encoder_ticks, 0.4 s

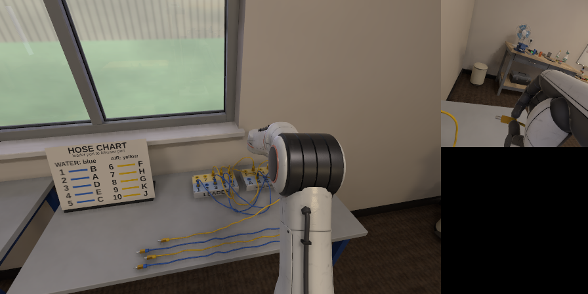R joints 11 28 94 -86 84 112, 620 -332 189, 14 -37 -92, -41 -86 29, 0, tips 23 51 155, 26 78 157, 9 64 89, -14 61 79, -31 59 72. Torso joints 469. Base. Camera 29 140 775, 82 -15 -56, -18 -98 0
2178,2371,3118,1073,3008,3320,0,23,51,155,26,78,157,9,64,89,-14,61,79,-31,59,72,469,0,0,2048

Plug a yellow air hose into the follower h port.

2165,2354,3144,1030,2919,3231,0,25,73,143,31,57,143,9,64,90,-14,61,79,-30,59,73,469,0,0,2048
